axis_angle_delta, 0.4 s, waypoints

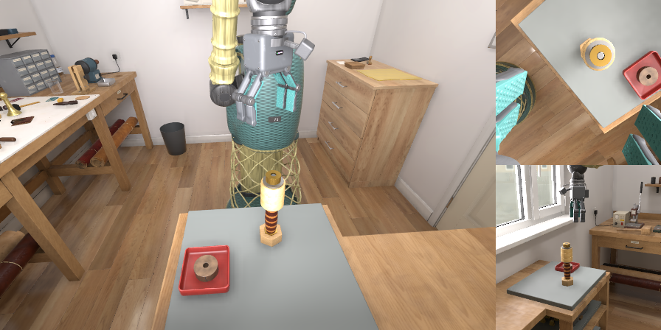R 733 -148 361, 2 1 -100, 52 -85 0, 99. Camera 1195 -246 549, -82 9 -56, 13 99 -2

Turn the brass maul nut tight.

position: -0.2 0.0 0.0; rotation: -0.09 0.39 0.92 0.5
